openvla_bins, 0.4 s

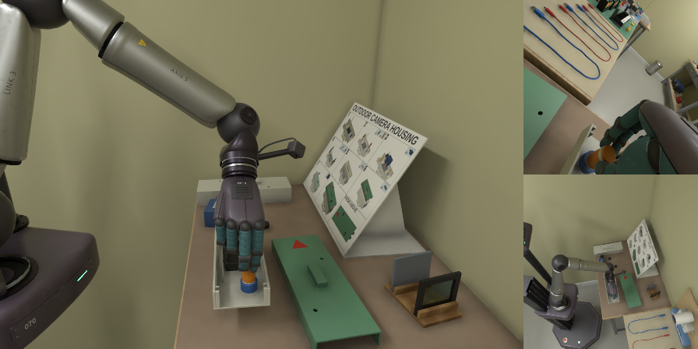R -20 142 599, -3 96 28, 11 28 -95, 13, tips 15 26 124, 22 55 126, 5 53 124, -10 43 56, -22 42 51. Base. Camera 455, 0 -93 -35

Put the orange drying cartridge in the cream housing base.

128 133 130 128 128 128 1 128 128 128 128 127 127 128 128 128 128 128 128 128 128 128 128 128 128
